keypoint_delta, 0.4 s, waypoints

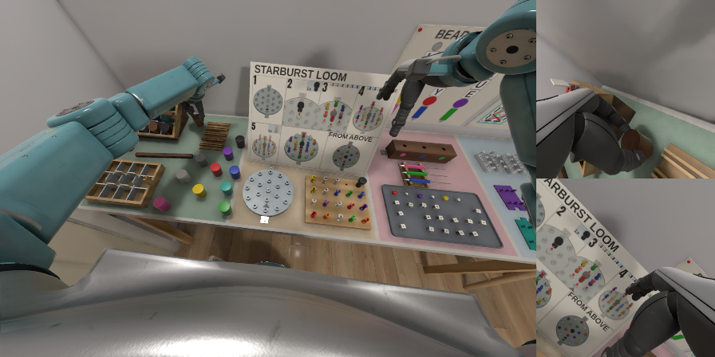R 269 271 327, 0 100 0, 11 0 99, 96, tips 15 -12 123, 21 106 124, 4 106 125. L -275 479 551, 0 100 0, 87 0 -49, 16, tips 15 -25 125, 16 -70 125, 6 -44 72. Base. Camera 532, 0 87 50, 100 0 0

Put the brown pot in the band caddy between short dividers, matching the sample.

R500501501t500500500 L490430470487500507513500493t500494499i500507499m500500495 B500501500
